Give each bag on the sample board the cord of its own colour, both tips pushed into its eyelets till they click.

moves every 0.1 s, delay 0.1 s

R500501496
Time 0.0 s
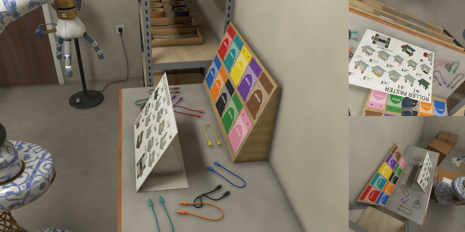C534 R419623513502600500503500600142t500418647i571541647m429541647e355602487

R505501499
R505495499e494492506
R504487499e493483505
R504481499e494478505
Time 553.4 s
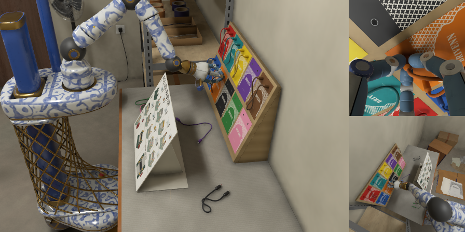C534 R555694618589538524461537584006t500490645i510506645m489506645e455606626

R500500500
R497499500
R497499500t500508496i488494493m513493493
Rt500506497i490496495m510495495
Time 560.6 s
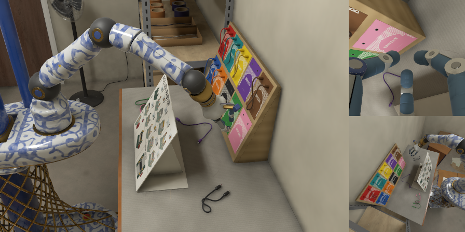C534 R547683502548583530429556458022t500481647i516510647m484509646e445601518

R499558448499488501500e516553450
R493552451500490499500e508550453
R490546455501492498500e501547460
R488538460501494498500e497541467
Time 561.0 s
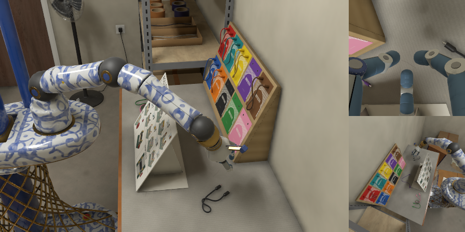C534 R546708480541584537437555445022t500481647i516510647m484509646e453625497

R488530468501496498500e494532473
R490521477501498498500e494522480
R493512486
R497505494500500499500
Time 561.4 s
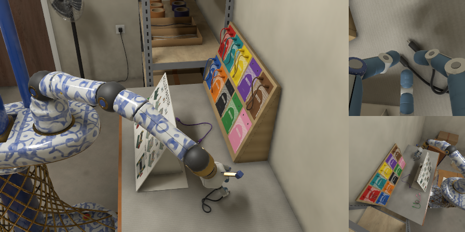C534 R541719468540582540441557443022t500481647i516510647m484509646e451640484

hold
hold
R504511504504502495500
R508522508508504491500
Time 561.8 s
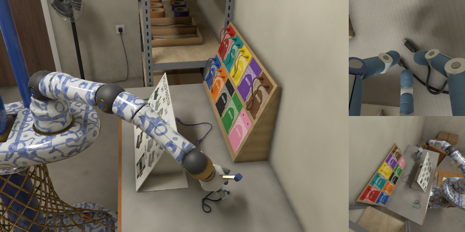C534 R541720467542581541442559443022t500481647i516510647m484509646e451641483

R509525509509504490500
R509522508508504491500
R506518506505503494500
R503513504
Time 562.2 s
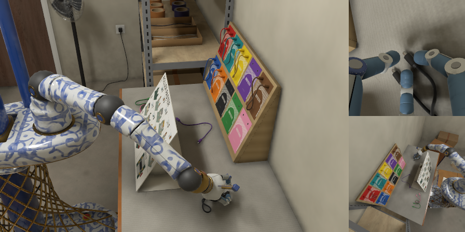C534 R545731471554569547448572455022t500481647i516510647m484509646e449649479

R502507503
Rm499501501
Rm499502501
Ri502503501
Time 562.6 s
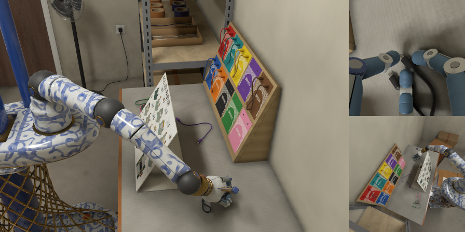C534 R546732471556568547448573456020t500481647i515507646m484507646e449652479

R500502501500499500500m499503502
R501503501500495500500i502504501m499504502
R501504501500492501500
R501505501i503504502m498505502
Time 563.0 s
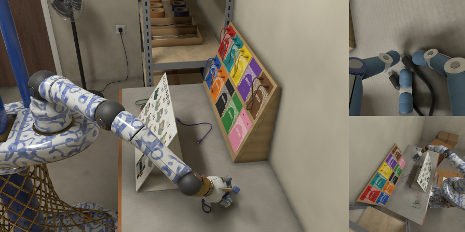C534 R546732471554568550451573453020t500481647i515508646m484507646e450654479

Ri503505502
Rm498506501
Rm498507502
Rt500505500i490496500m511496499
Ri487494497m515495496
